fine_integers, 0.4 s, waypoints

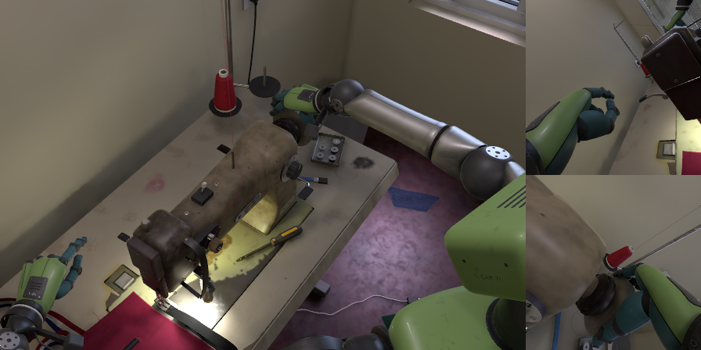R 784 82 960, 27 -1 -96, 70 69 19, 96, tips 15 -12 123, 23 106 124, 4 108 125, -12 100 122, -28 100 105. L 449 593 962, 59 -19 -79, -75 23 -62, 0, tips 33 -78 95, 29 -110 121, 6 -40 64, -10 -37 59, -22 -37 54. Camera -173 336 1908, 64 -12 -76, -18 -98 1
78384,8221,96011,11396,26519,1446,9600,1467,-1243,12289,2278,10602,12418,372,10831,12495,-1247,10028,12163,-2755,9972,10479,44937,59296,96156,-15693,21412,-7465,0,3269,-7772,9481,2887,-10993,12120,554,-3998,6406,-961,-3749,5884,-2177,-3724,5439

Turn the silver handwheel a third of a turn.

78436,8041,95648,11410,25708,3225,8886,1665,2883,12712,2011,8370,12909,466,9148,12686,-1253,9997,12167,-2741,9958,10487,44985,59264,96147,-15693,21421,-7463,0,3308,-7823,9450,2888,-10997,12116,554,-3999,6417,-937,-3676,5925,-2169,-3717,5504
